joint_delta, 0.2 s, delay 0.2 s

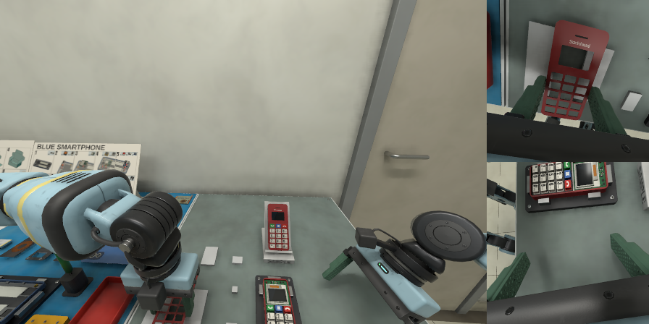R joints 122 39 -87 100 118 -74 -60, 482 -81 55, -26 50 -83, 89 46 0, 109. L joints 143 60 -103 140 -82 85 -83, 358 234 50, 0 1 -100, 33 -95 -1, 57. Torso joints 294. Base. Head 22 22. Camera 234 35 430, 86 35 -38, 37 -93 0

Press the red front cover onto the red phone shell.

R499500499500500501500500 L479365529433513485567496 B500500500
